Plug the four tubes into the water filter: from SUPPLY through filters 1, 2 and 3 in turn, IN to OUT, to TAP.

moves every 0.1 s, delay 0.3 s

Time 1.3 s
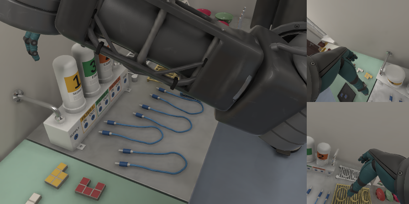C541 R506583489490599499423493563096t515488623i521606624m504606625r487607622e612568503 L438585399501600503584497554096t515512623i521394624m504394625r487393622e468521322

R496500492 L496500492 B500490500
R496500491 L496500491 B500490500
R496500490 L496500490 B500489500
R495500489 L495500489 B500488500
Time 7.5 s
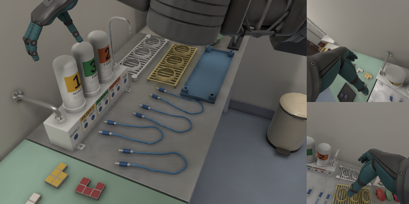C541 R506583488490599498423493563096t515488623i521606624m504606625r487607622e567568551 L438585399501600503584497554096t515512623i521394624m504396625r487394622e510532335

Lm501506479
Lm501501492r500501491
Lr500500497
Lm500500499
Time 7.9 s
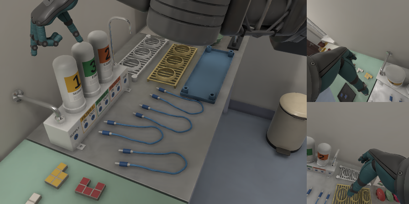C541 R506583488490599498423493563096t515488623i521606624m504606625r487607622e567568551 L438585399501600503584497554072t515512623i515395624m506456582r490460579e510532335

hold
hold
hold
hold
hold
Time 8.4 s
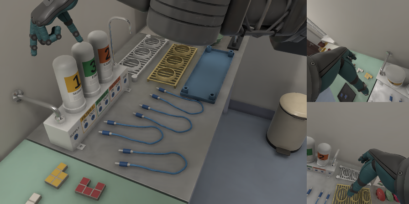C541 R506583488490599498423493563096t515488623i521606624m504606625r487607622e567568551 L438585399501600503584497554072t515512623i515395624m506456574r490460566e510532335

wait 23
Le498510498
Le496519497
Le496522497
Le496520499
Le497518499
Le497517500
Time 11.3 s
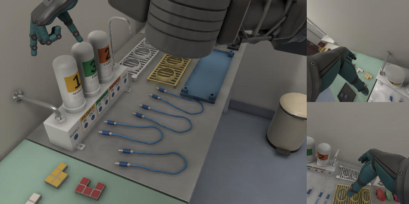C541 R506583488490599498423493563096t515488623i521606624m504606625r487607622e567568551 L438585399501600503584497554072t515512623i515395624m506456574r490460566e509536334

Le496518502
L500499500e497518501
Le497517502
Le497518502
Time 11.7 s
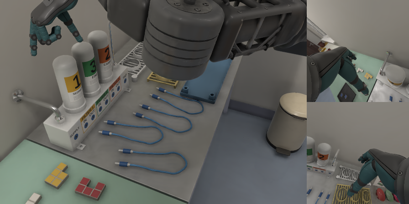C541 R506583488490599498423493563096t515488623i521606624m504606625r487607622e567568551 L438585399502600503584497554072t515512623i515395624m506456574r490460566e507544334

Le497518502
Re500499500 Le498518503
Le498519504
Le498520505
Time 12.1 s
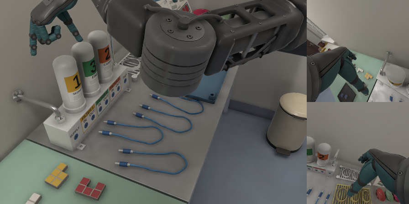C541 R506583488490599498423493563096t515488623i521606624m504606625r487607622e567568551 L438585399502600503584497554072t515512623i515395624m506456574r490460566e506552335

L499500500e498521506
Le498521507
Le498521508
Le498522510
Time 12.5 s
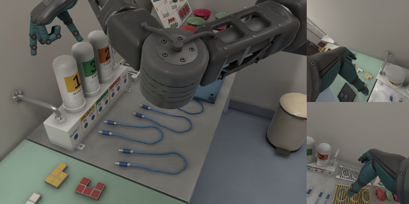C541 R506583488490599498423493563096t515488623i521606624m504606625r487607622e567567551 L438585399502600503584497554072t515512623i515395624m506456574r490460566e505560336

L500500501500500501500t500497501i500506501e499522510
L505506503501499502500t500488502i500517502e502518504
L512515507502497503500t500489501i500516501
L520525513504495505500t500487500i500513500
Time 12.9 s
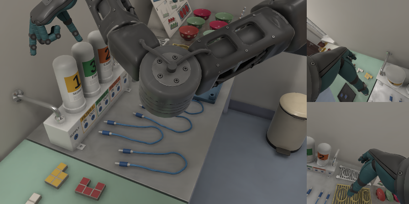C541 R506583488490599498423493563096t515488623i521606624m504606625r487607622e567568551 L438585399502600503584497554071t515512623i515395624m506456574r490460566e504570340

L526532518506493507500t500491500i500511500
L530538520506492508500t500489500i500513500
L532540521507492508500t500487500i500513500
L532540522507493508500i500512500
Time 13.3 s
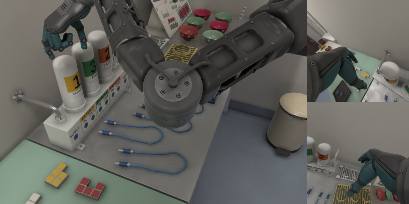C541 R506583488490599498423493563096t515488623i521606624m504606625r487607622e567568551 L444593403495600508581499558048t515498624i515414625m506456574r490460566e506577340

L532540522507492509500t500490500i500512500
L532540522507492509500t500491500i500507500
L532540522507492508500t500490500i500505500e509524509
L531540522507492508500t500489500i500503500
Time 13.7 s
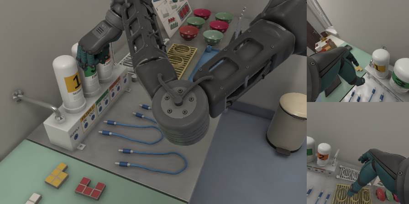C541 R506583488490599498423493563096t515488623i521606624m504606625r487607622e567568551 L457610413481597516574503568027t515485625i515429625m506456574r490460566e511586338

L531540522507492508500t500495499i501508499
L532540522507492508500t500498500i500502500
L532540522507492508500t500493498i501507498
L531541522507492509500t501483495i502514495m500500497r500500497
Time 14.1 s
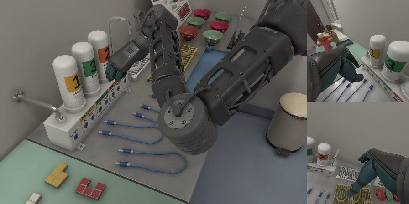C541 R506583488490599498423493563096t515488623i521606624m504606625r487607622e567568551 L470627423466591523564505577012t515473625i515436626m506456574r490460566e516597342

L531541522507492509500t500499500i499500500m500500501r499500500e530537522
L531540522507492508500t500504502i499492502m500500501r500500501e543542524
L531539522507492508500i498489503e550540524
L527535519506493508500e549532522
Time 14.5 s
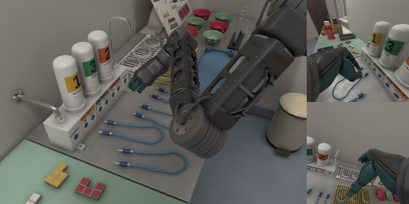C541 R506583488490599498423493563096t515488623i521606624m504606625r487607622e567568551 L484644432451583527554504584000t516462622i517448622m506456573r490460565e523611350

L522529515505494507500e544524518
L516521511504496505500e536516514
L511514508503498503500e528510510
L505508504e520506506
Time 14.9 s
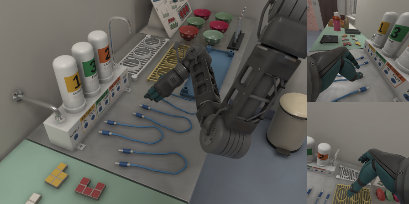C541 R506583488490599498423493563096t515488623i521606624m504606625r487607622e567568551 L496660441439574528544502590008t515470625i515437625m506456575r490460566e543627361

L500504501e512504504
L499501500500500500500e506502502
hold
hold
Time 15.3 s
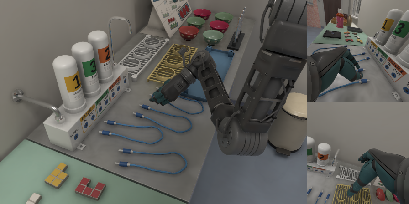C541 R506583488490599498423493563096t515488623i521606624m504606625r487607622e567568551 L500665444436571529541500591008t515470625i515437625m506456575r490460566e555633365

L496507503t500503500i500497500e506502504
L493515506e513504509
L490522508500501500500i500497500e518505512
L489525509500502500500e512503513
